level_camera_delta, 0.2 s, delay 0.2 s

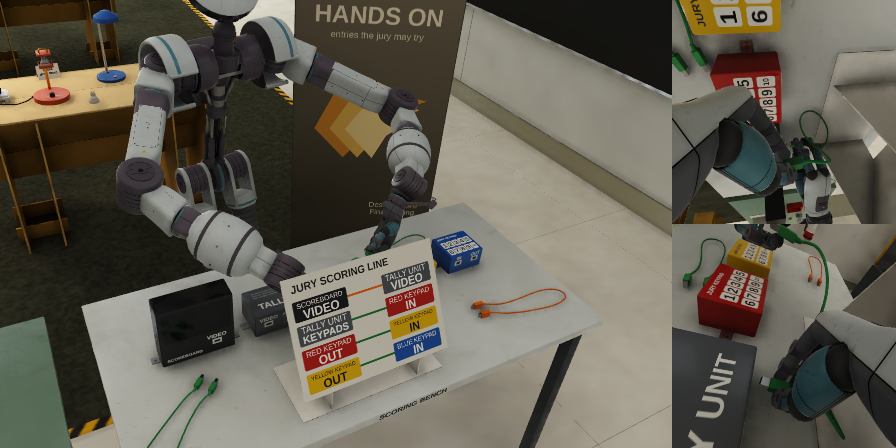R 30 1206 1244, -4 98 17, 98 0 22, 8, tips 21 42 153, 30 72 155, 5 70 154. L 166 1080 1385, -53 0 -85, 14 -99 -8, 0, tips 23 -44 153, 24 -73 155, 9 -55 81. Base. Camera 1268, 3 58 81, 100 -6 0

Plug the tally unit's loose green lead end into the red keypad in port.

R498511505502491501492t502524492i499482494m501492496 L500500500t500495499i500505499m500500500 B500500500
